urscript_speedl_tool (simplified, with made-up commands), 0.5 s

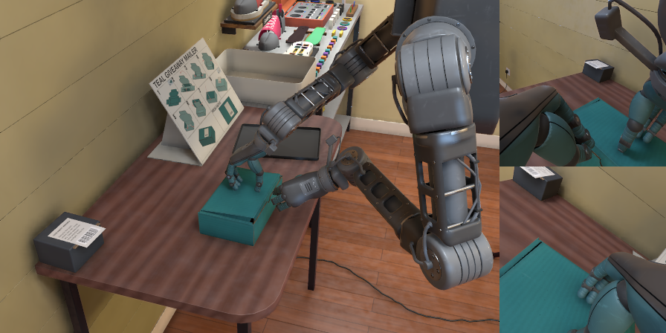R -22 807 1174, 7 100 -3, -93 8 35, 44, tips 15 17 124, 21 76 125, 4 77 125, -13 76 122. L 59 786 1104, -44 67 59, 80 0 60, 0, tips 13 -40 124, 22 -48 125, 4 -50 125, -13 -51 122. Base. Camera 1741, -1 54 84, 100 2 0

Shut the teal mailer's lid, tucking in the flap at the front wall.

right: speedl(in_tool([0.001, 0.000, 0.026, -0.10, 0.00, 0.00]), a=5)
right: rq_move(131)
right: set_thumb([0.000, 0.000, 0.000])
right: set_index([0.000, 0.000, 0.000])
right: set_middle([0.000, 0.000, 0.000])
right: set_ring([0.000, 0.000, 0.000])
left: speedl(in_tool([-0.022, -0.043, -0.058, 0.00, 0.00, 0.00]), a=5)
left: rq_move(255)
left: set_thumb([0.000, 0.000, 0.000])
left: set_index([0.000, 0.000, 0.000])
left: set_middle([0.000, 0.000, 0.000])
left: set_ring([0.000, 0.000, 0.000])
set_base([0.000, 0.000, 0.000])
